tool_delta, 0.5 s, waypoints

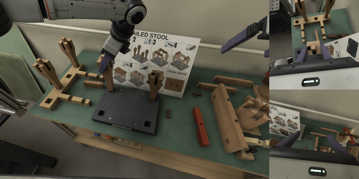R 376 242 355, 9 82 57, 99 0 -16, 128. L -131 348 404, -49 87 12, 24 0 97, 48. Base. Head 2 52. Camera 554, 0 79 62, 100 0 0

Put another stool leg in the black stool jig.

R500500500 L494499509500500500490 B500500500
